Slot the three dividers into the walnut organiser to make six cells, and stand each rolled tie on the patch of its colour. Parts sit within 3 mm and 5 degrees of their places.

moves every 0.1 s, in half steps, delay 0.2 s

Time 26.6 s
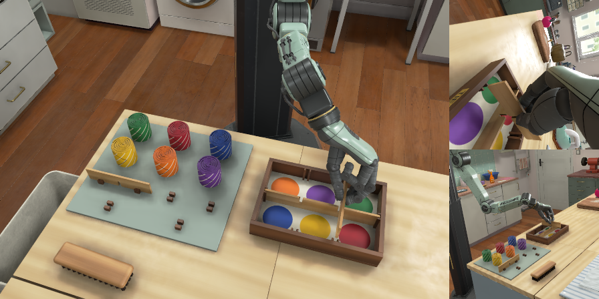C550 R555680368488585448596497472000t518548648i529566650m507565650r486551568e536648486

R503504504500500500500
R502502501505500498500
R499504497511500496500
R497506496
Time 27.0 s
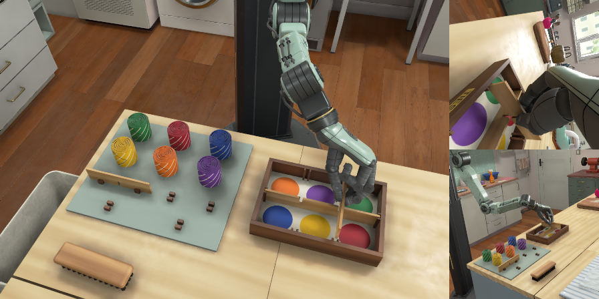C550 R555682369488584447596497473000t518548648i529566650m507565650r486551568e536649487

R499508497504500500500
hold
hold
hold
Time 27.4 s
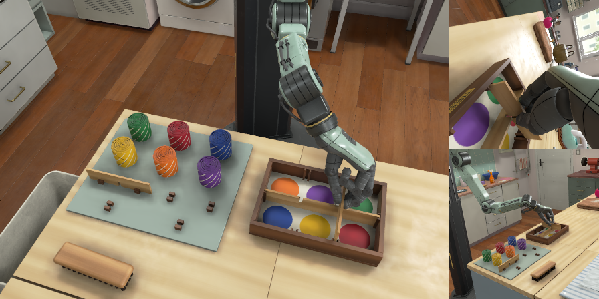C550 R555684368489587452596497473000t518548648i529565650m507565650r486551568e536647484

hold
R500506500501500498500
R500512500499502497500
R500516500
R500518500
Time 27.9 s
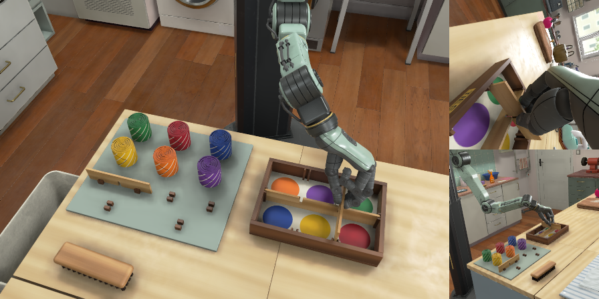C550 R555684368490587452596497473000t518548648i529565650m507565650r486551568e536647484

R500518500
R500516500
hold
hold
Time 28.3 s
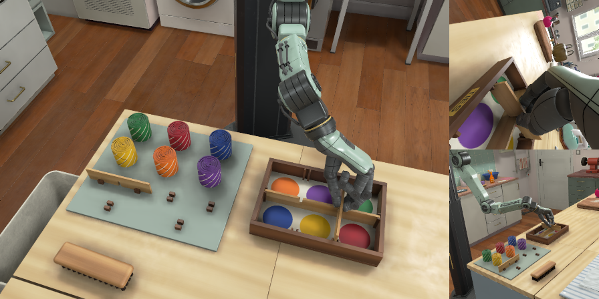C550 R555687368490587451596496472000t517548648i529565650m507566650r486551568e536648485

R500512500t502518493i499491496m500491495
R500508500500500500500t501500500i500499500m500499500
R500504500t500499500i500501500m500501500
R498500499
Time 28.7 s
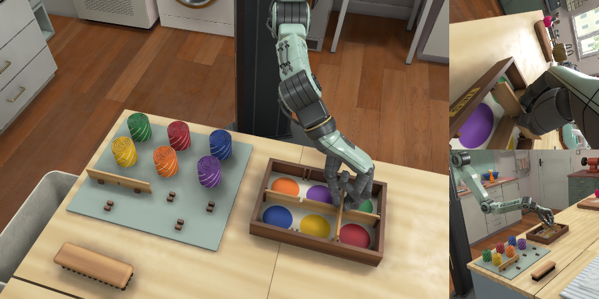C550 R555687368489586451596496472000t517548648i529566650m507566650r486551568e536648485

R498500499501500498500t500499500i500501500
R500498500m500500499
R500496500t500495500i499505500m500504500r500500501
R500490500t501490500i500509500m500510500r500498505
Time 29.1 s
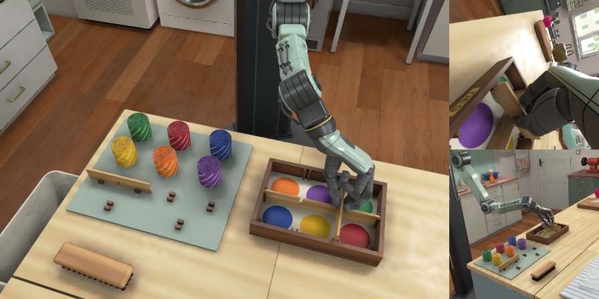C550 R555686368490586451596496472003t517546648i529568650m507568650r486551568e536648486

R500476500t502490500i501508500m501509500r500499506
R498466499t502494500m501505500r500499506
R492466498m501501500r500499506
R485472495r501499505
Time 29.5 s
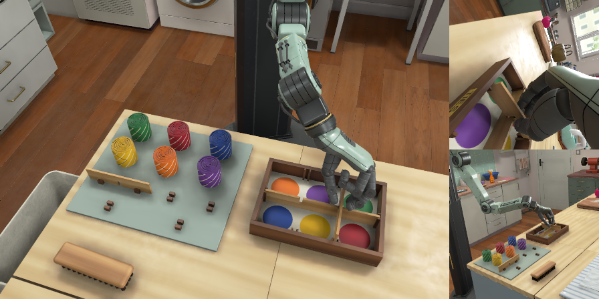C550 R555684368490586451596495472019t518537648i529575650m507576650r486550572e536648485

R479484492502502505500r500499504
R476496491503504508500r500499502
R485508495502504505500
R494516499
